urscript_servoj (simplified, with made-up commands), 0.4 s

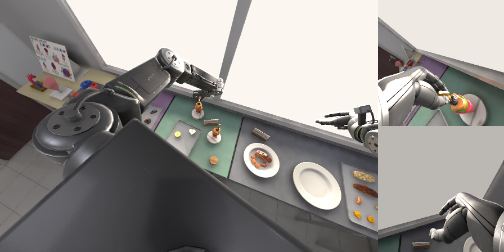R joints 47 53 -47 110 41 -62 86, 592 -202 420, 24 52 -82, 91 -42 0, 21, tips 13 16 104, 13 63 105, 5 37 63, -9 34 55, -18 32 50. L joints 75 25 -122 58 66 -74 136, 573 311 179, 0 0 -100, -6 -100 0, 4, tips 13 -30 105, 19 -47 105, 5 -46 106, -8 -33 55, -18 -33 50. Torso joints 917. Base. Head 37 62. Camera 106 38 819, 38 29 -88, 60 -80 0
right: servoj([0.8148, 0.9210, -0.8201, 1.9126, 0.7097, -1.0821, 1.4923])
right: rq_move(189)
right: set_thumb([0.013, 0.016, 0.104])
right: set_index([0.013, 0.063, 0.105])
right: set_middle([0.005, 0.037, 0.063])
right: set_ring([-0.009, 0.034, 0.055])
right: set_little([-0.018, 0.032, 0.050])
left: servoj([1.3072, 0.4332, -2.1222, 1.0045, 1.1523, -1.2975, 2.3701])
left: rq_move(243)
left: set_thumb([0.013, -0.030, 0.105])
left: set_index([0.019, -0.047, 0.105])
left: set_middle([0.005, -0.046, 0.106])
left: set_ring([-0.008, -0.033, 0.055])
left: set_little([-0.018, -0.033, 0.050])
set_torso([0.917])
set_base([0.000, 0.000, 0.0000])
set_head([0.6468, 1.0761])

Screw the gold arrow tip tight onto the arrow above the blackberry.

right: servoj([0.8172, 0.9173, -0.8215, 1.9083, 0.7092, -1.0836, 1.4907])
left: servoj([1.3935, 0.6488, -2.2601, 1.3645, 0.7032, -0.8855, 2.0477])
left: rq_move(255)
left: set_thumb([0.017, -0.062, 0.088])
left: set_index([0.016, -0.031, 0.098])
left: set_middle([0.004, -0.033, 0.097])
left: set_ring([-0.008, -0.034, 0.052])
left: set_little([-0.018, -0.033, 0.046])
set_base([0.000, 0.000, -0.0003])
